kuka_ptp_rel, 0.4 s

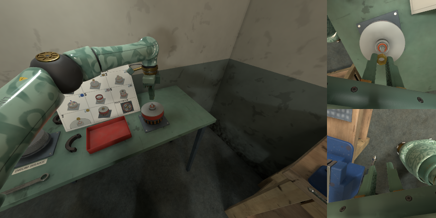R joints 113 125 -86 137 -135 135 -103, 205 -484 155, -1 -1 -100, -91 41 0, 21. L joints 113 17 -103 55 141 -110 167, 628 151 178, -1 0 -100, 100 8 -1, 18. Torso joints 278. Base. Camera 175 14 483, 76 13 -64, 17 -99 0

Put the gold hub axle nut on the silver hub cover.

R: PTP_REL {A1 0.03, A2 -0.07, A3 -0.14, A4 -0.05, A5 -0.04, A6 -0.07, A7 0.06}
L: PTP_REL {A1 6.60, A2 -2.81, A3 -16.30, A4 -0.81, A5 9.98, A6 9.59, A7 4.09}
L: GRIP(0.4)
